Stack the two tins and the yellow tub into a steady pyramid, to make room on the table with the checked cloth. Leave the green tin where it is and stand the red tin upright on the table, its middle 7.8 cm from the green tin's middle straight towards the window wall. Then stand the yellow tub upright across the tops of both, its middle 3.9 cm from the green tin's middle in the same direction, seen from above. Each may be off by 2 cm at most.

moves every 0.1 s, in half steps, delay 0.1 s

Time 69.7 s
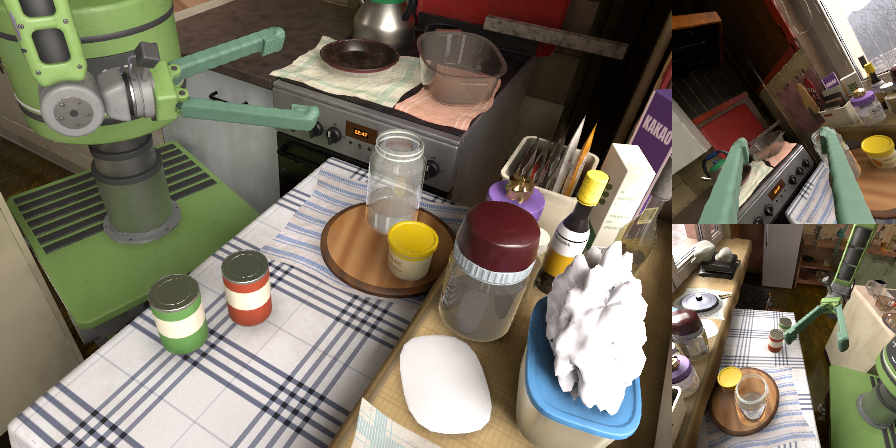C540 R489584439589507544537543418140e412482410

hold
R498506489497502503500
R494518472493504511500
R489528457491506521500
R488534446487506528500
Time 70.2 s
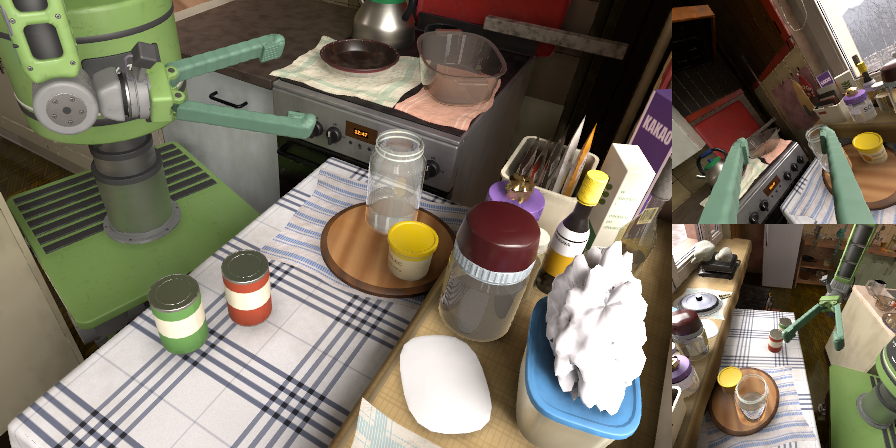C540 R488587435590513542533542416140e411481411

R487538442485508531500
R487536440482510533463
R488534444482510535500
R489534448484510535500
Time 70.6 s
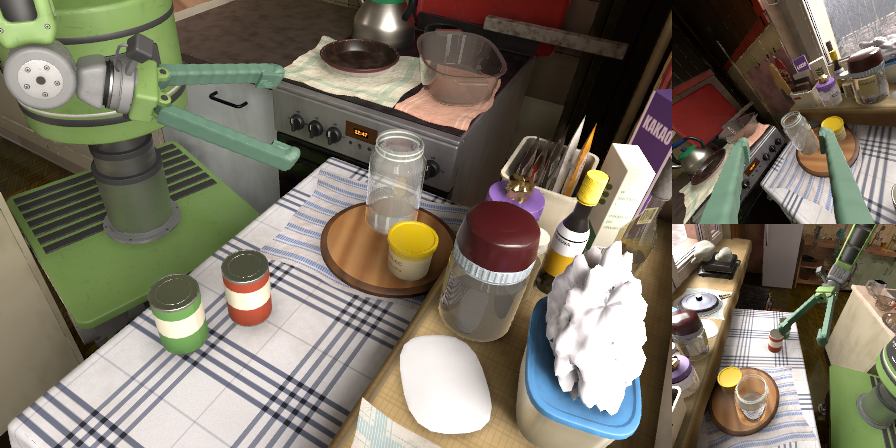C540 R485595422586538534518539410132e407471415

R489534448484510533500
R487534448482508533500
R489532448482508533500
R489532448482510533500
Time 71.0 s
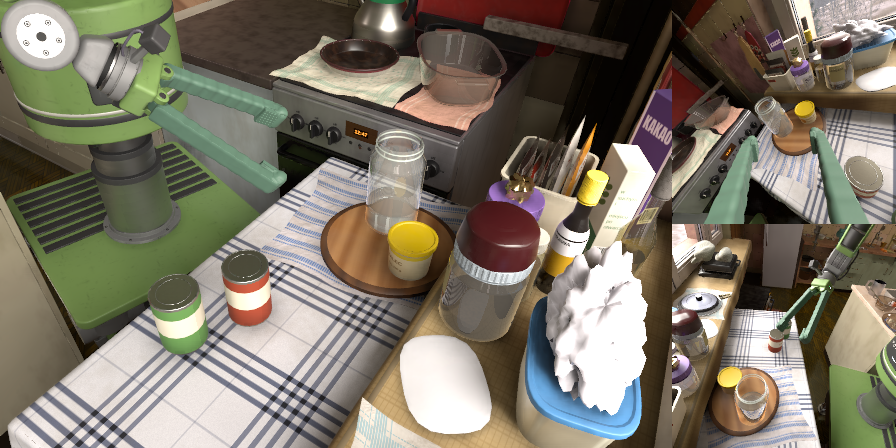C540 R482602410575562523504530405103e408461423

R487534448482510533500
R485534447482510533500
R488536446482510533500
R486538444482510533500
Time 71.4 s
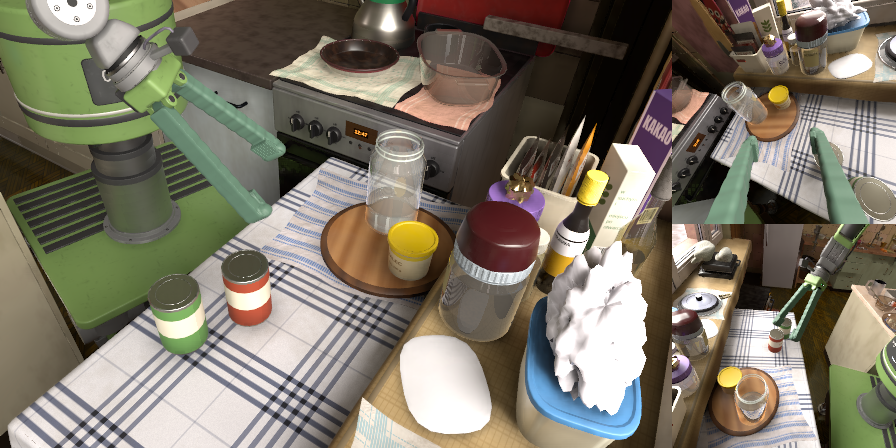C540 R479610399559581509491518402103e413456429

R485540441481510530500
R485540439481510529500
R489536448487508522500
R492528461491504510500
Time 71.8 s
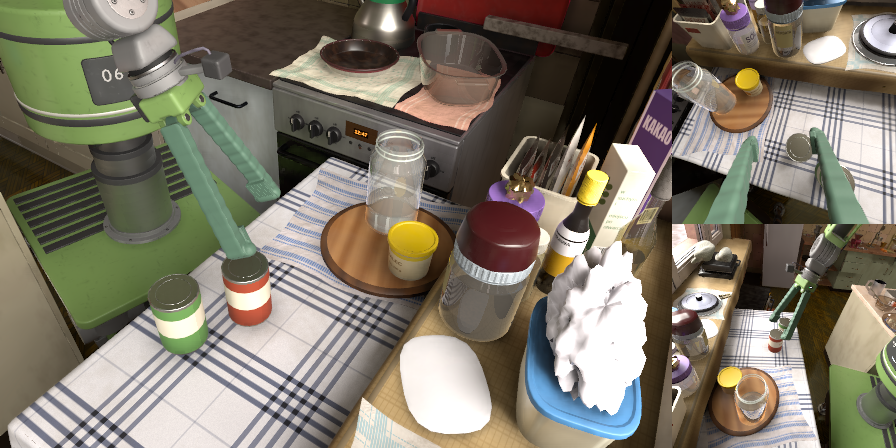C540 R475618386540592495481503402103e420458431

R495518478
R497506493
R500500500500500502500
hold
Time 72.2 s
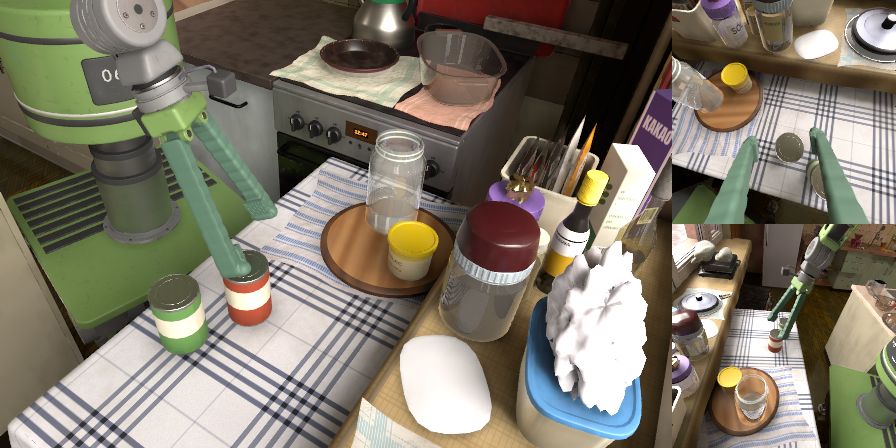C540 R474622382537593493480500402103e421461429

R500500500
hold
R500512500
R500530498
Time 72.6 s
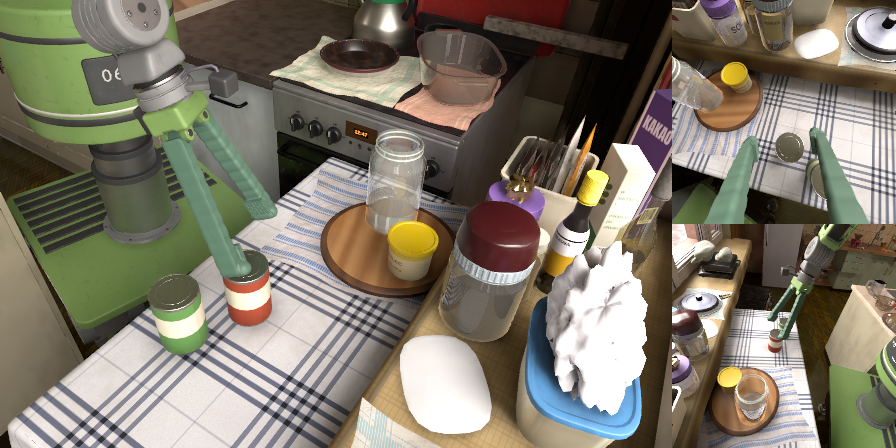C540 R474622382536593493480500402103e422461429

R499548496
R497564493
R499568494
R501564494
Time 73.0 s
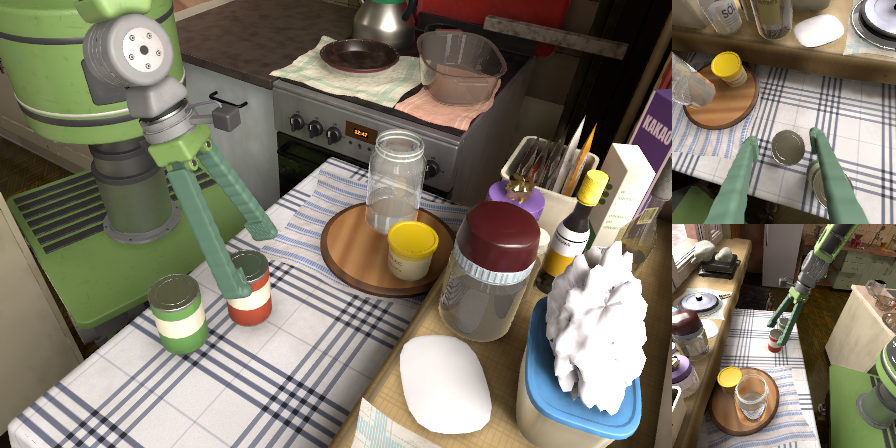C540 R474634381536593493481500402103e424468424

R499550496
R499534496498502500460
R498520498498502500460
R500508500500500500460
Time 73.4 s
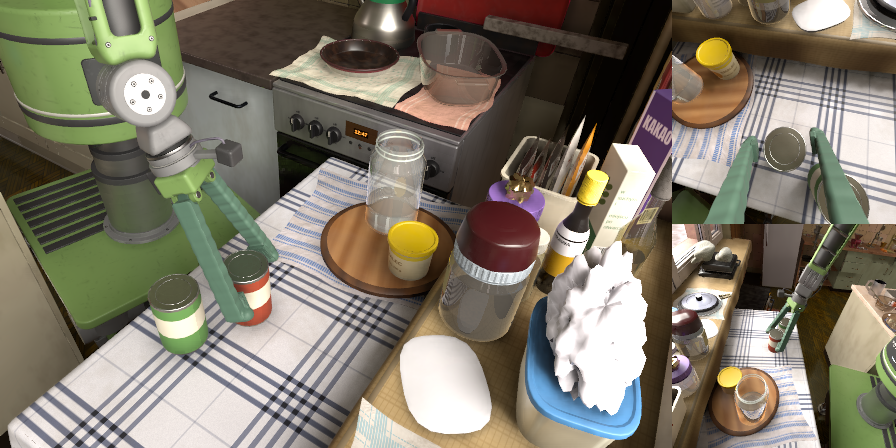C540 R474644380536593493480500402103e426477419

hold
R500500500500500500464
hold
hold
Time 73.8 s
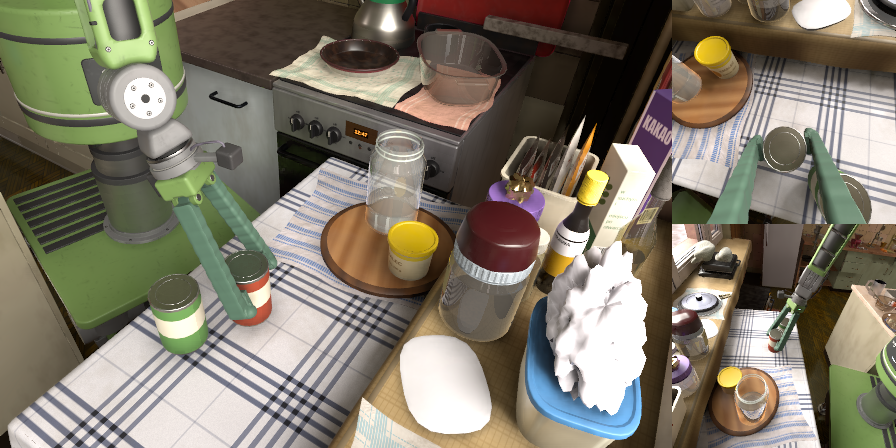C540 R474644380536593493480500402078e426478419

hold
hold
hold
hold
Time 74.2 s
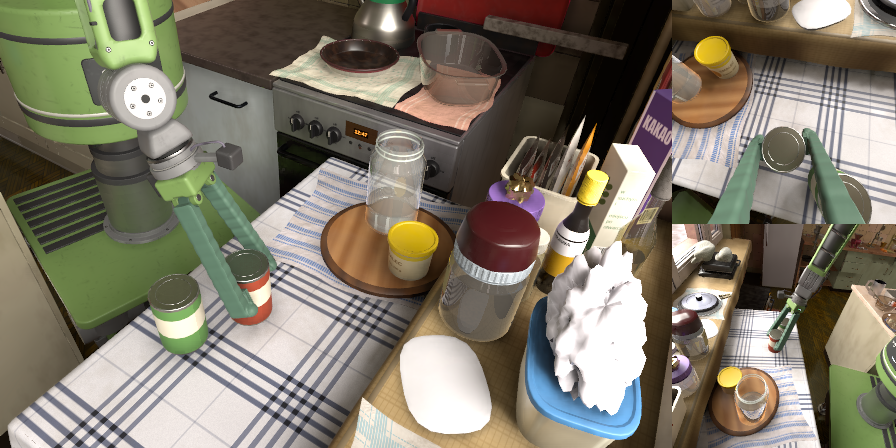C540 R474645380536593493480500402074e426478419

R502484492500502500500
R502466482500508500500
R500458463500518500500
R496464444500528500500
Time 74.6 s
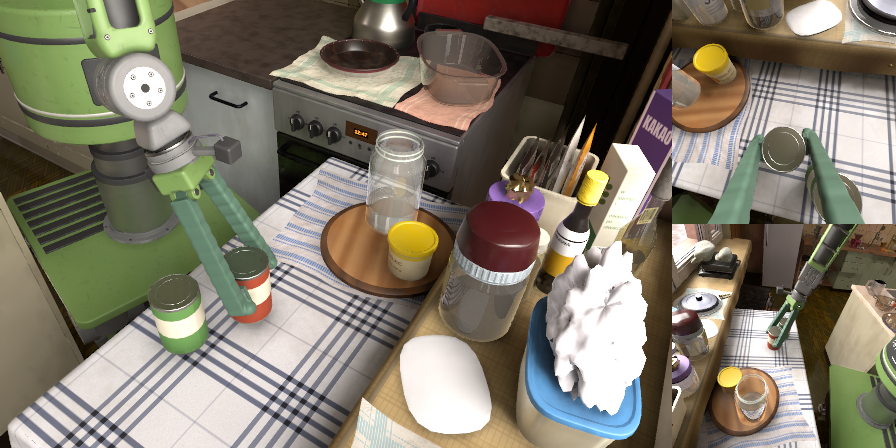C540 R474640377536593491475500403074e426476420

R493478431500532500500
R491494430498534500500
R487504431498534500500
R484512437498530500500
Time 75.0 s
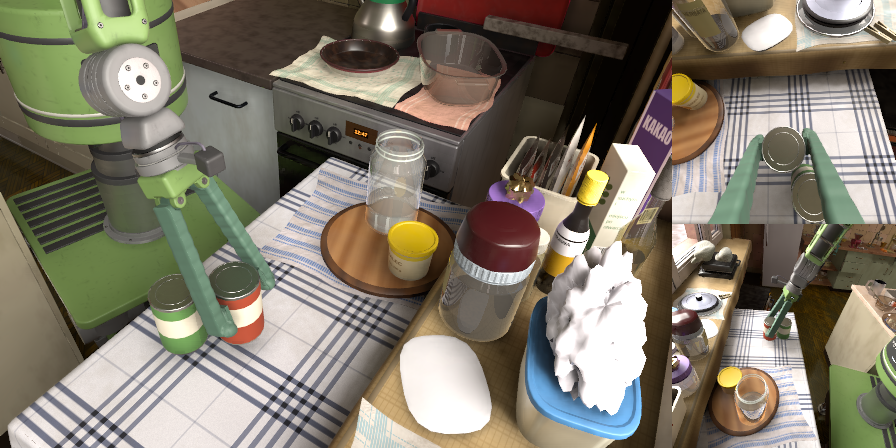C540 R472637363533593483453500412074e424475419

R482516455500520500500
R483516476500512500500
R491506488
hold
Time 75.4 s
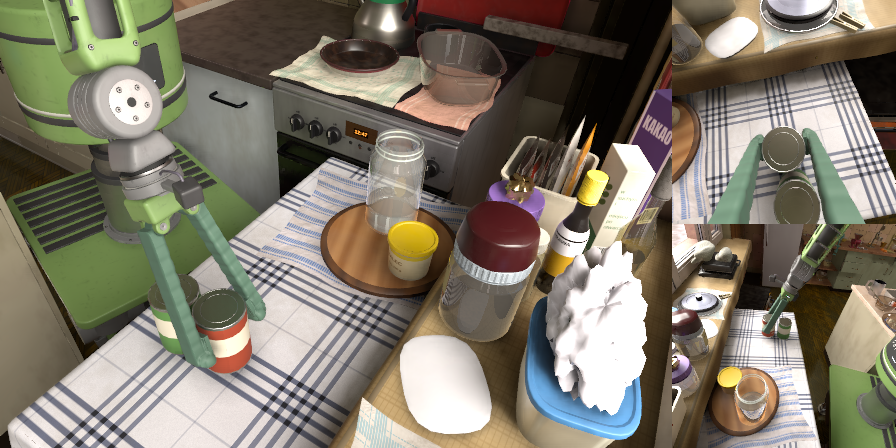C540 R468640354531593478441501419074e422480416

hold
hold
hold
R495510503
R490520506
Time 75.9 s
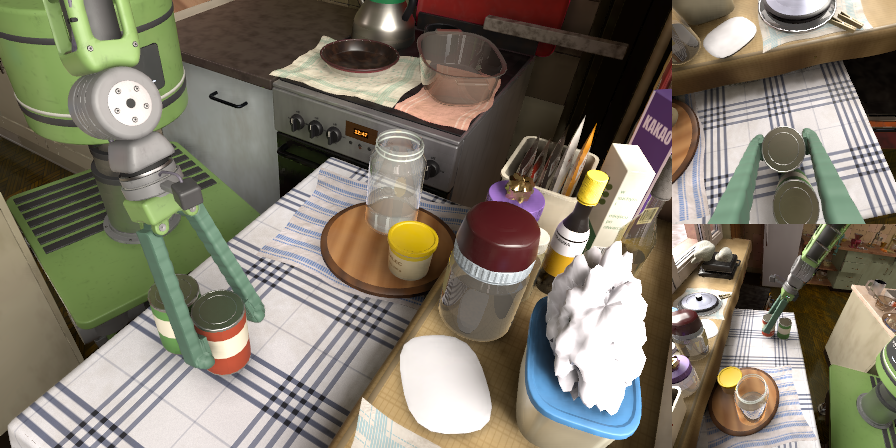C540 R468640354531593478441500419074e422480416

R491520504
R496514501
hold
hold
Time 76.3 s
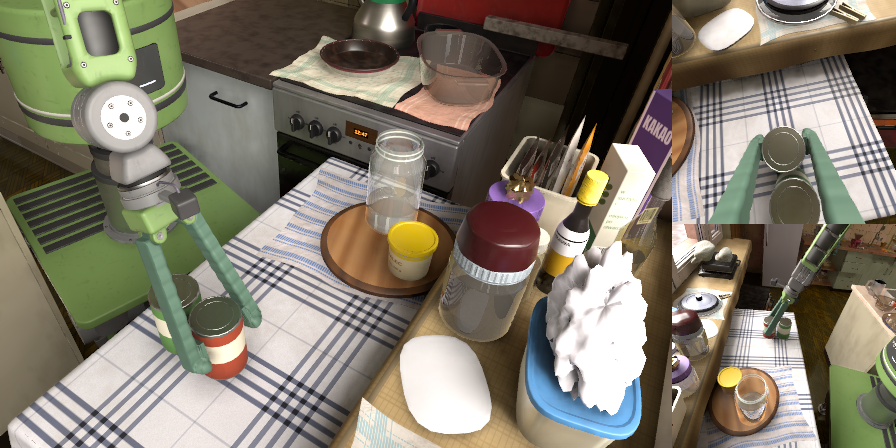C540 R467644354531593478441500419074e422483414

R500502502
hold
hold
R500498500
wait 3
R500500500500500500529
hold
R500502500
hold
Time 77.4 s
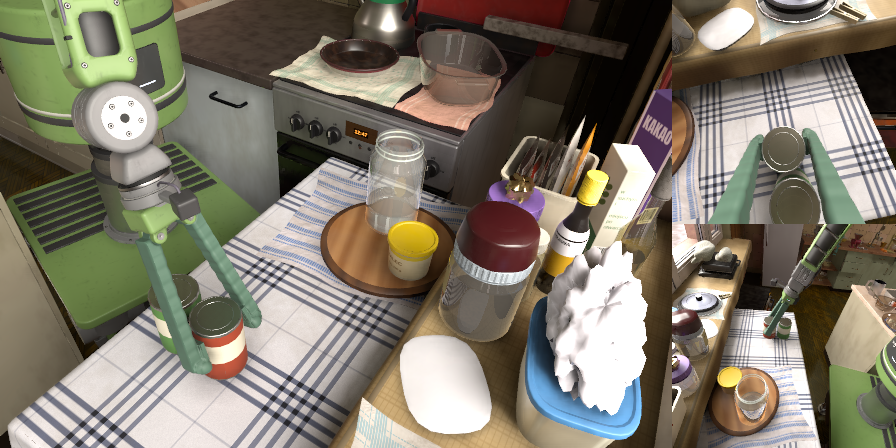C540 R467645354530593478441500419074e422483414

hold
hold
hold
hold
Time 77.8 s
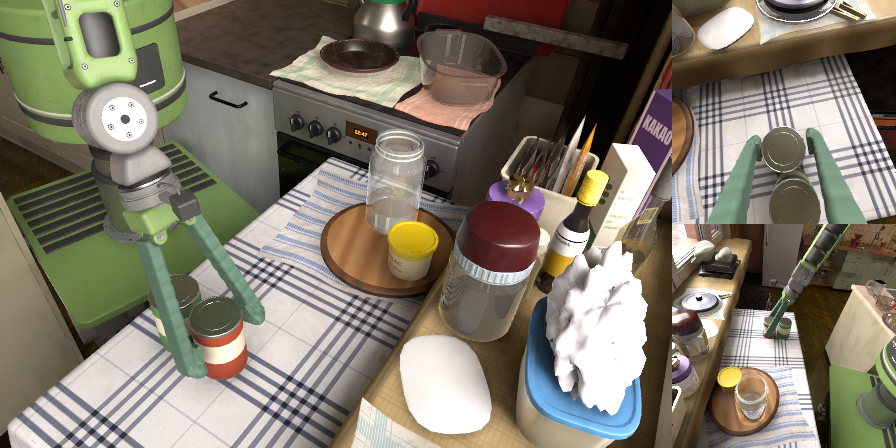C540 R467645354530593478441500419094e422483414

hold
hold
R500480502498500500500
R502456502496502499500
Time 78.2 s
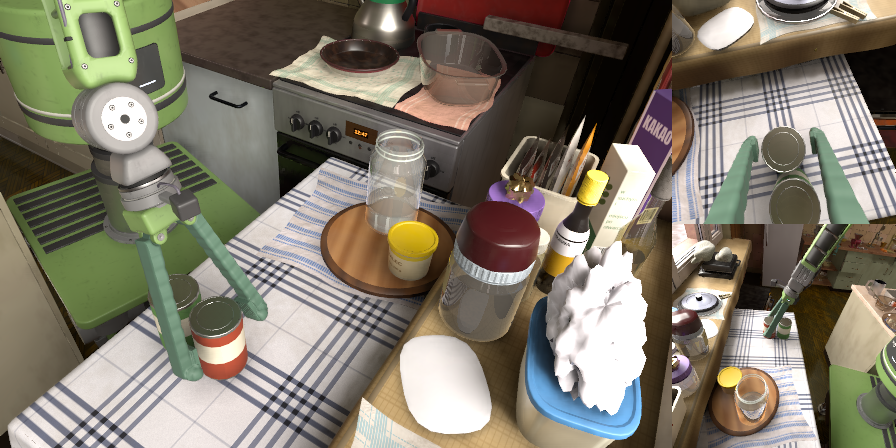C540 R467644355530593478441500419103e422483414

R503428503495504497500
R509414506493506496500
R530416521492510498500
R552430543496514501506
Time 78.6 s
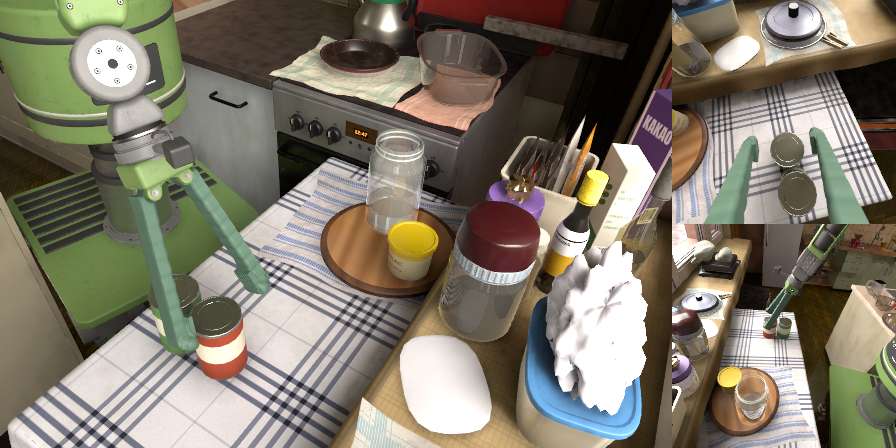C540 R469628355532591472438497422103e421471420

R571460557498514502500
R578486563500514502500
R573500558502514502500
R566502552502514502500
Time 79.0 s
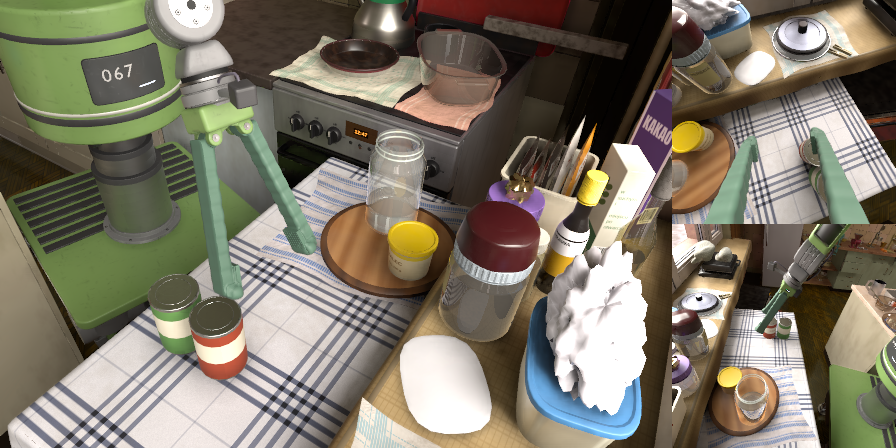C540 R485620367527591467430495429108e431462433

R563502549502514502500
R570502553503514503500
R575502558505514503500
R576502562507514506500
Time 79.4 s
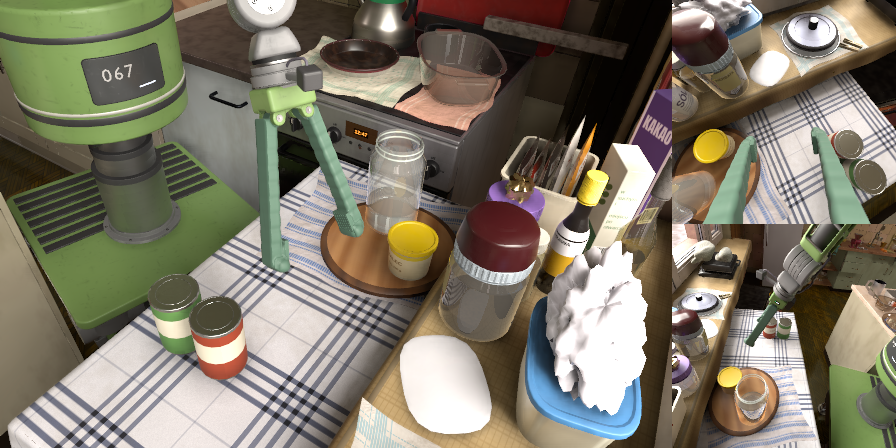C540 R500620379521591465422494437109e443463442

R575502560507514504500
R576504561507514504500
R575510558507514504500
R575516556509512504500
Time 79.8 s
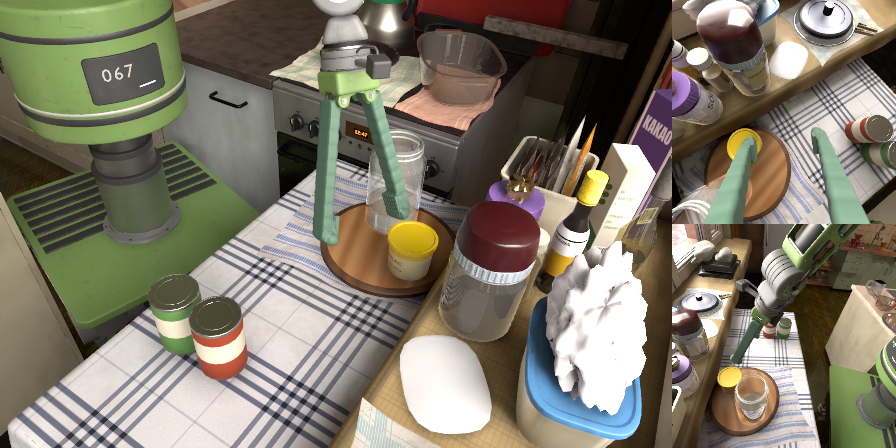C540 R517621392513594468416494446109e454468451

R569522549507510504500
R559526540505508503500
R544524531504506501500
R530520519502504498500
